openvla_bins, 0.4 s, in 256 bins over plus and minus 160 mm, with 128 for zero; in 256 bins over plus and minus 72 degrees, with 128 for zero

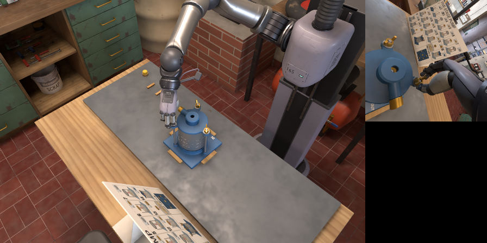R -34 -4 920, 2 60 80, -18 79 -59, 19, tips 11 24 105, 20 54 105, 5 57 106, -8 34 55. Base. Camera 1755, -3 -62 -78

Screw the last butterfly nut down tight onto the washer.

128 128 128 130 175 188 11 128 128 128 128 128 128 128 125 128 128 128 128 128 128 128
